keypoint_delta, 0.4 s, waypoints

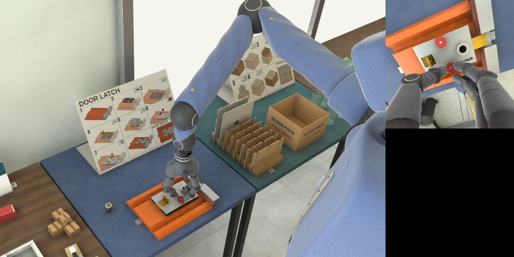R 42 1206 1087, 1 100 1, 97 -1 26, 12, tips 0 -18 177, 15 16 178, -15 17 178. Base. Camera 1283, 4 64 77, 100 -7 0

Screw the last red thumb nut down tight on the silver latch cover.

R502500499511500476485500523t500500500i500500500m500500500 B500500500
